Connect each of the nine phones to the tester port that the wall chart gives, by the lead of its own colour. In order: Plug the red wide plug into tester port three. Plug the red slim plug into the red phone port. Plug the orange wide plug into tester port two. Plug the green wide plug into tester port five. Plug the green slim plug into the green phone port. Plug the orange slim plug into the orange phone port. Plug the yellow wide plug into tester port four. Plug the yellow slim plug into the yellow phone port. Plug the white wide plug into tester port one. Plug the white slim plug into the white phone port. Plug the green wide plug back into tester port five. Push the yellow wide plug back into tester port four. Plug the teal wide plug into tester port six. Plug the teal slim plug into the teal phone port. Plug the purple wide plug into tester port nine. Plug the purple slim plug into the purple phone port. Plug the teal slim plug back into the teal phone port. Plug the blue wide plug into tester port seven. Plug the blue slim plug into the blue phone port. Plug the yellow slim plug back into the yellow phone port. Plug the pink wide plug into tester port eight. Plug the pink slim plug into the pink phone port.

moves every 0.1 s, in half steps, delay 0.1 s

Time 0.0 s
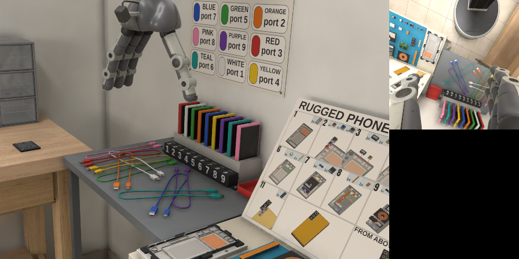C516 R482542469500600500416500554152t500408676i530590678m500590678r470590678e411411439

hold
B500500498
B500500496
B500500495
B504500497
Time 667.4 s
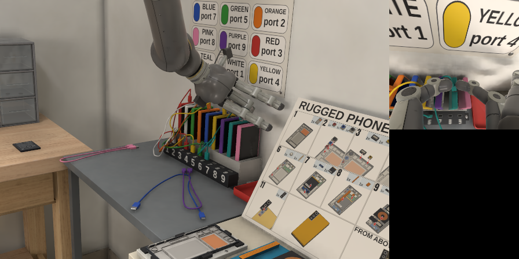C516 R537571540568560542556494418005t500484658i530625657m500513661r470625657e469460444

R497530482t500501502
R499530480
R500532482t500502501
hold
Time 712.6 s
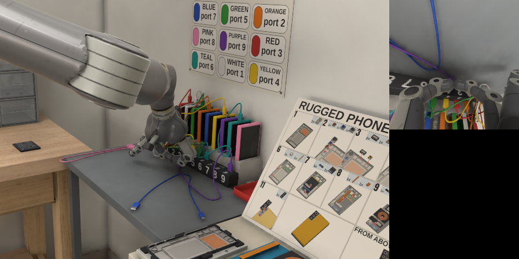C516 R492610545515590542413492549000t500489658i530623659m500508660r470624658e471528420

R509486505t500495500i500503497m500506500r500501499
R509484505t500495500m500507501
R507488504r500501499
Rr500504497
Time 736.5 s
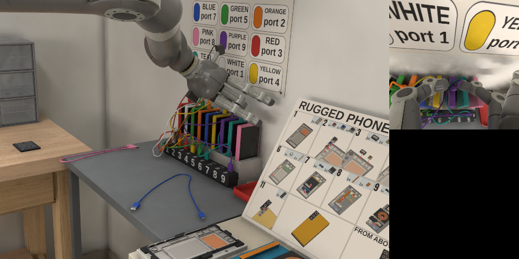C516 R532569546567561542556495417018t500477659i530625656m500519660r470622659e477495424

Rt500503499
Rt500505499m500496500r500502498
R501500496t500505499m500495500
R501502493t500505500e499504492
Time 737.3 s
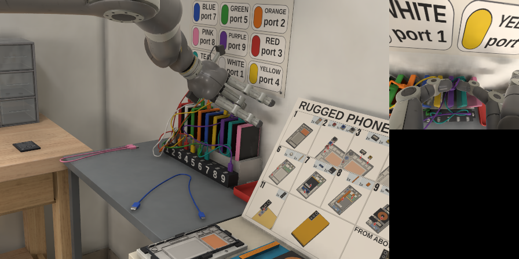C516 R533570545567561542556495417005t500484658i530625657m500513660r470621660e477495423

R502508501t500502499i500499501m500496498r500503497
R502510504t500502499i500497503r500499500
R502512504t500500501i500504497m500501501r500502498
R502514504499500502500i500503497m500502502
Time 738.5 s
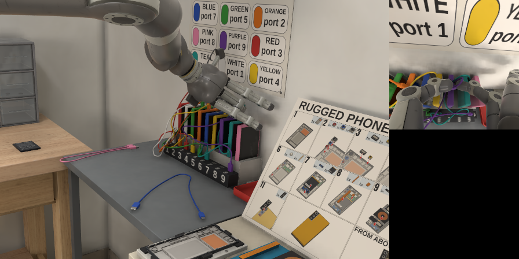C516 R532572545567561542556495417005t500485658i530622660m500514660r470624657e477496424

Rt500503498i500499500m500494497r500495504
Ri500495504r500493506
R503514505i500493505m500493497r500492506e502516504
R505516507t500504499i500494504m500492497r500492506
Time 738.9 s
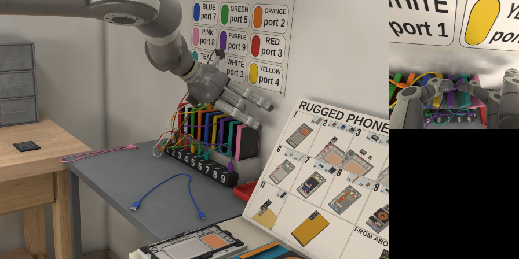C516 R533572546567561542556495418004t500486657i530615665m500514659r470619661e477496424

R505516507t500505498i500497502m500491496r500492506
R505516507i500499500m500490496r500492505
Rr500492505
Rr500492505
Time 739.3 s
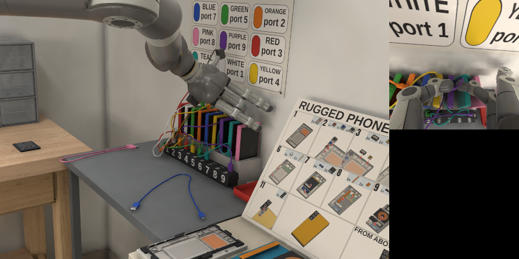C516 R533572546567561542556495418004t500486656i530605672m500514659r470609668e477498424

Rr500492505
Ri500505497r500492505
R505518507r500492504
R506520508
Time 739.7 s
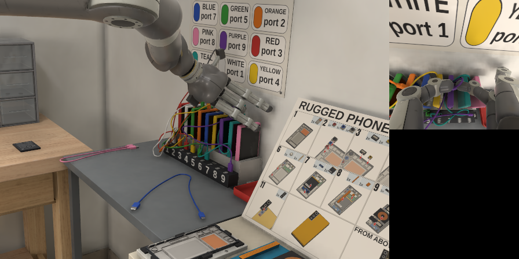C516 R533572546567561542556495418004t500486656i530604673m500514659r470600674e477497425

R506520508
R506522511t500505498r500498501
Rm500489496
hold
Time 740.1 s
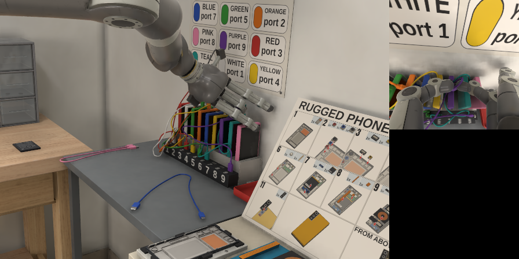C516 R533572546567561542556495418003t500487656i530607671m500514659r470595676e477498425

Rt500506498m500488495
hold
hold
R505524510
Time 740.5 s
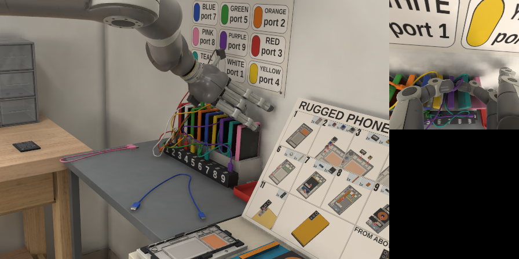C516 R533572546567561542556495418003t500487656i530607671m500514658r470595676e477498425

R506524511
R506526511m500487495
R508528512
Rt500506498m500486495
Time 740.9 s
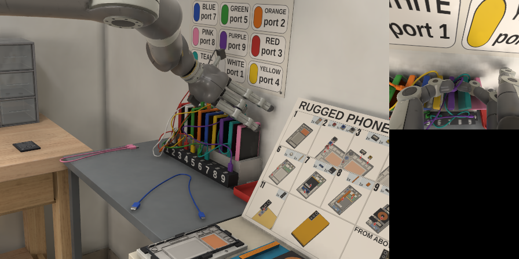C516 R533572547567561542556495418003t500487656i530607671m500514658r470595676e477498426

hold
hold
hold
hold
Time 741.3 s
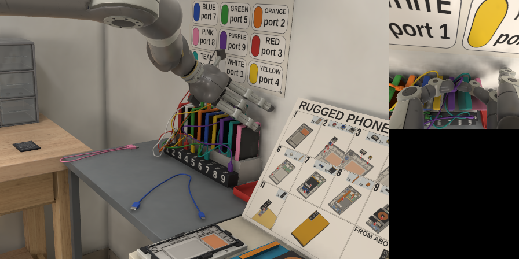C516 R534572547567561542556494418003t500487655i530607671m500514658r470595676e477498426

R505528510
hold
hold
Rt500507497m500485494
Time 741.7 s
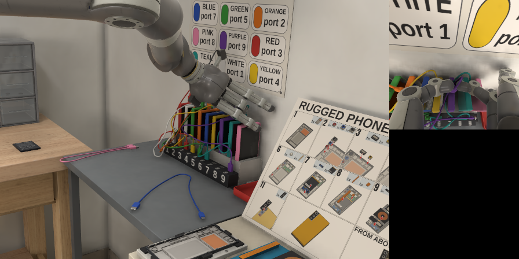C516 R534573547567561541556494417003t500487656i530607671m500514658r470595676e477498427

hold
hold
hold
hold
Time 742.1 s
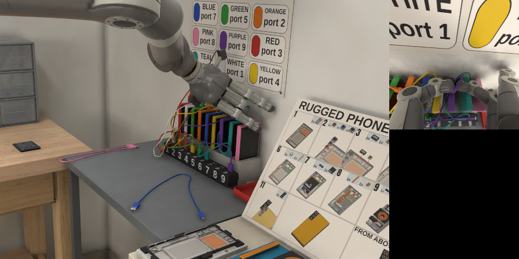C516 R534573548567561541556494417003t500487655i530607671m500514658r470595676e477498427

Rm500484494
hold
hold
hold
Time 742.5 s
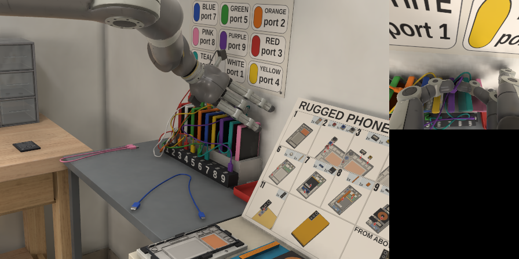C516 R534573548567561541556494417003t500487655i530607671m500514658r470595676e477498427

hold
hold
hold
hold
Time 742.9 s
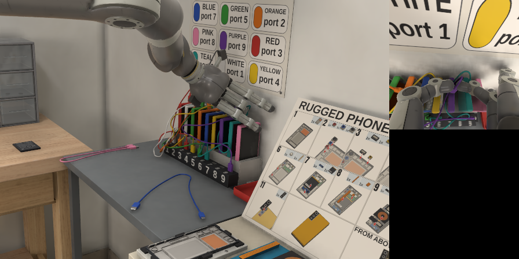C516 R534573548567561541556494417003t500488655i530607671m500514658r470595676e477498427

R496522505
hold
Rm500485494
hold
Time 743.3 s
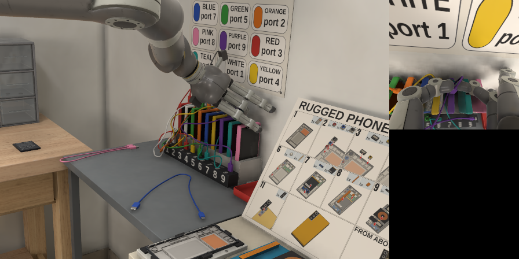C516 R535573548567561541556494417003t500488655i530608670m500514658r470595676e477498427

hold
hold
hold
hold
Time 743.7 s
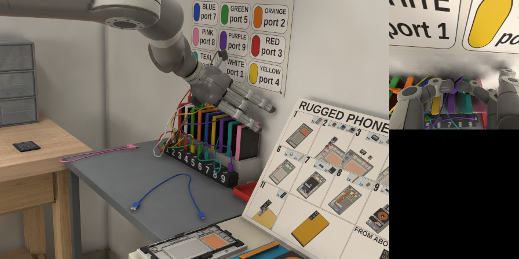C516 R535573548567561541556494417003t500488655i530608670m500514658r470595676e477498427

hold
Rt500506498
hold
hold
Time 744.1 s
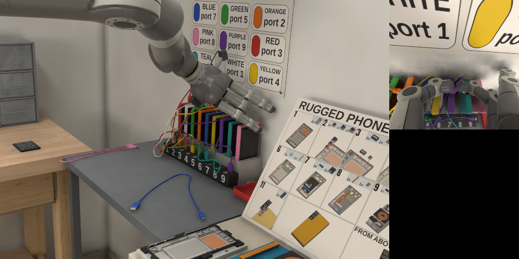C516 R535573548567561541556494417003t500488655i530608670m500514658r470595676e477498427

hold
hold
R497518503
R497512503
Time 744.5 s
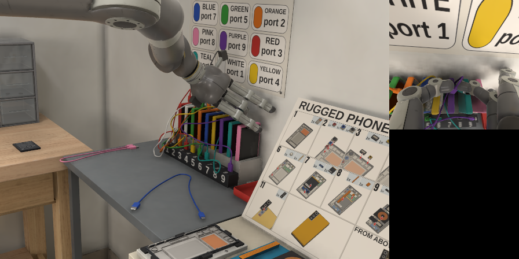C516 R535573548567562541556495417003t500488655i530608670m500514658r470595676e477498427

R500508503
R502504501
Rm500486494
Rt500506498m500487495
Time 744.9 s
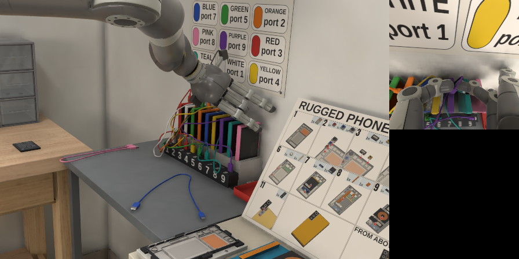C516 R535573547567562541556495417003t500487656i530608670m500514659r470595676e477497427

Rt500505498m500488495
Rm500489495
Rt500504498m500490495
Rm500490496
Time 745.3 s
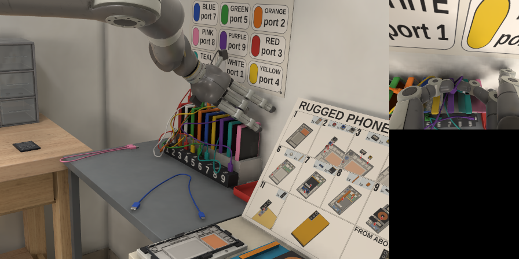C516 R535573547567562542556495417003t500487656i530608670m500514659r470595676e477497427

Rt500504499m500491496
hold
Rt500504499
R497506503
